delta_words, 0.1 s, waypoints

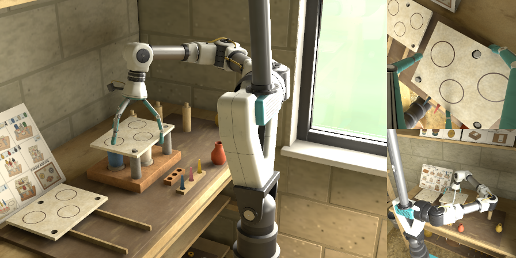R -232 746 1572, -15 96 -23, 45 28 85, 175, tips 0 -89 196, 99 45 189, -100 45 188. Base. Camera 887, -1 41 91, 100 2 0

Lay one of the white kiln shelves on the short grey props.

R right 1 down 3 away 1 tipnear 1 tipleft 1t500500500i466492510m535492510 B500499500
